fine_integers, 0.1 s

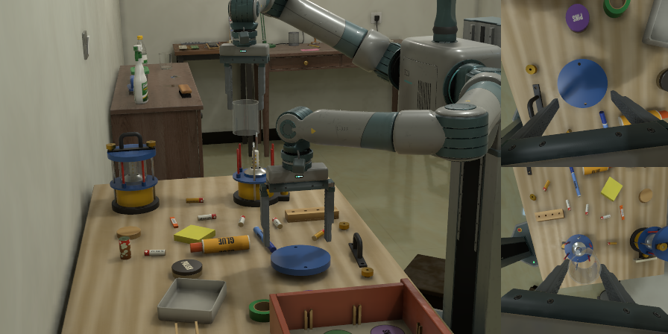R 584 -126 271, 1 -1 -100, 91 -42 1, 74. L 603 335 64, 0 -1 -100, 99 -15 0, 127. Base. Camera 1108 1728 688, -26 -92 -30, -96 28 -3
58411,-12576,27131,26427,16804,71,7388,60345,33508,6398,23801,20430,-87,12735,0,0,0

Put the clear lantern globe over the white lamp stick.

56506,-10925,21256,25996,17687,12,7059,60381,33499,6371,23804,20432,-86,12735,-2,3,0
